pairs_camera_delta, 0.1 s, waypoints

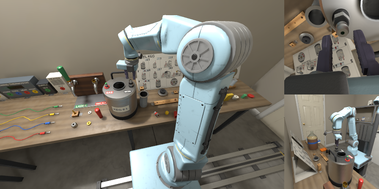R -50 -98 557, 0 69 72, -98 -15 14, 30. Camera 633, 0 -68 -73

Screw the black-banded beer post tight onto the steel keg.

position x=+0 y=+0 z=+1 rotation rx=+1.3 ry=-1.3 rz=-1.4
